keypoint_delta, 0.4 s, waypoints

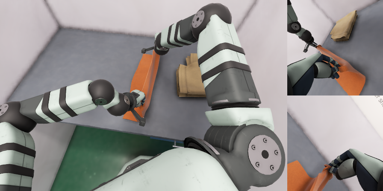R 79 561 661, 3 91 41, 5 -41 91, 0, tips 11 31 103, 18 41 105, 4 41 105, -11 38 102. L -20 556 264, 0 100 0, -48 0 -88, 0, tips 13 -48 101, 20 -52 105, 4 -31 99, -10 -40 102. Base. Head -26 60. Camera 1511, 0 87 49, 100 0 0

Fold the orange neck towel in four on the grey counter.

R517494498502500500502500500t508538476i496475484m501487493r500500500 L514494498t506472478i496524489m500503498r500499500 B500500500
